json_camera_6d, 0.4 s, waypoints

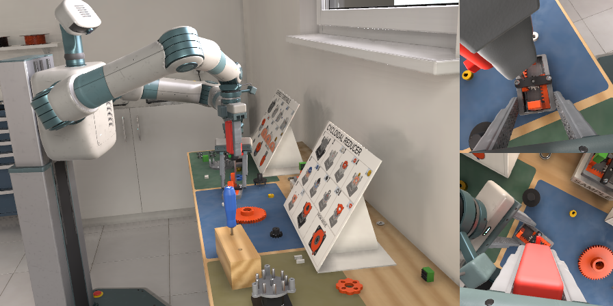R 15 -8 1664, 6 96 27, 41 23 -88, 42. L 14 112 1739, 0 98 -20, -99 3 14, 63. Base. Camera 606, -6 -96 -28
{"right": {"position": [0.015, -0.008, 1.664], "rotation": [0.909, -0.166, 0.382, 0.413, 0.226, -0.882], "gripper": 0.042}, "left": {"position": [0.014, 0.112, 1.739], "rotation": [-0.140, -0.201, -0.970, -0.990, 0.030, 0.137], "gripper": 0.063}, "base": [0.000, 0.000, 0.000]}

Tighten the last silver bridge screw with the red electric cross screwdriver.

{"right": {"position": [0.029, -0.001, 1.665], "rotation": [0.912, -0.171, 0.372, 0.404, 0.223, -0.887], "gripper": 0.020}, "left": {"position": [0.013, 0.112, 1.740], "rotation": [-0.141, -0.203, -0.969, -0.990, 0.031, 0.138], "gripper": 0.055}, "base": [0.000, 0.000, 0.000]}
